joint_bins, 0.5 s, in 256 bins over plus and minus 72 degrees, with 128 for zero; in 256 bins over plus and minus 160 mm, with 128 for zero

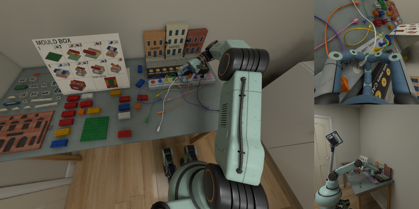R joints 18 48 61 46 104 -64, 512 3 55, -31 81 -50, 85 48 24, 5, tips 0 -13 132, 6 7 130, -6 8 131. Torso joints 139. Base. Camera 51 202 552, 49 -6 -87, -12 -99 0

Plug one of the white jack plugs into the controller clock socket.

128 129 127 128 128 128 0 128 130 126 126 127 126 131 127 125 128 128 128 128
